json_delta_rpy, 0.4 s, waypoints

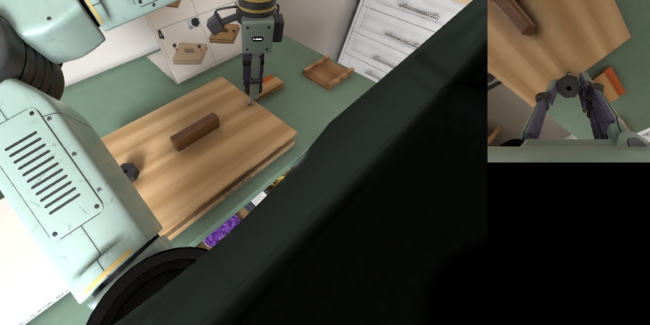R 515 -342 105, 0 0 -100, 78 -63 0, 37. Base. Head -41 56. Camera 210 -47 419, 42 -37 -83, -66 -75 0

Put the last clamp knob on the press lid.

{"arm": {"position": {"x": 4.1, "y": 5.0, "z": -23.7}, "rotation": {"roll": -0.1, "pitch": 0.0, "yaw": 0.0}, "grip": 0.24}, "base": {"forward": 0.0, "left": -0.2, "turn_left": 0.0}}
